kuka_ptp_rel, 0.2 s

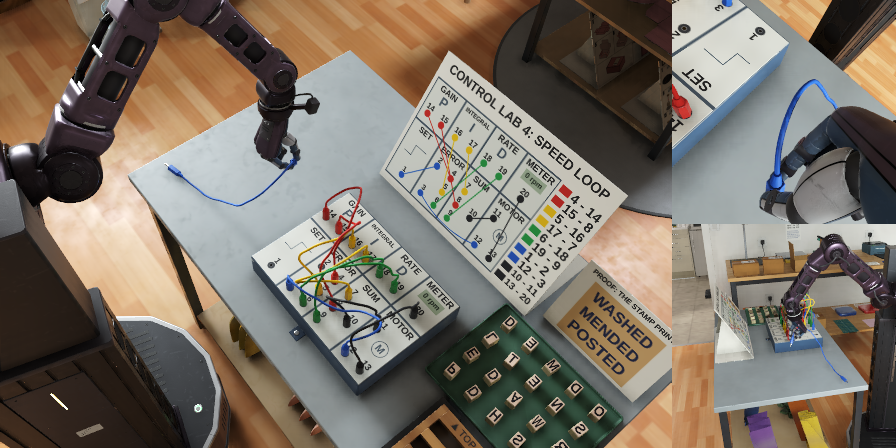R joints -24 143 -78 110 6 40 -14, 85 -536 118, -3 -45 -89, -36 84 -41, 1, tips 13 30 104, 14 50 106, 5 38 53, -9 36 47, -18 35 43. Torso joints 581. Base. Camera -690 -292 1170, 49 -21 -85, -39 -92 1

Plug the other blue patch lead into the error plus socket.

PTP_REL {A1 -4.48, A2 1.88, A3 -0.49, A4 5.55, A5 -5.48, A6 -4.55, A7 -2.61}
GRIP(0.0)
